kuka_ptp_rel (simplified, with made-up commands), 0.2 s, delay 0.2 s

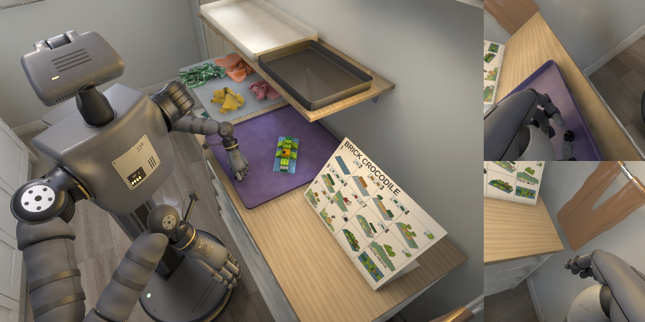R joints 64 36 -72 136 -141 101 -103, 419 -75 233, 0 0 -100, 99 15 0, 96, tips 15 -12 123, 21 106 124, 4 106 125, -13 107 122, -28 104 102. L joints -53 10 36 127 66 -64 -63, 186 347 9, 0 0 -100, -85 53 0, 12, tips 18 -28 107, 17 -66 108, 7 -44 74, -10 -40 66, -22 -39 60. Torso joints 782. Base. Camera 676 -265 976, -40 54 -74, 85 53 -7

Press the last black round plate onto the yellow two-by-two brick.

L: PTP_REL {A1 0.12, A2 -0.05, A3 -0.23, A4 -0.34, A5 -0.11, A6 0.22, A7 -0.23}
L: GRIP(4.1)
L: SET_index({index_x 0.0, index_y 2.1, index_z 0.1})
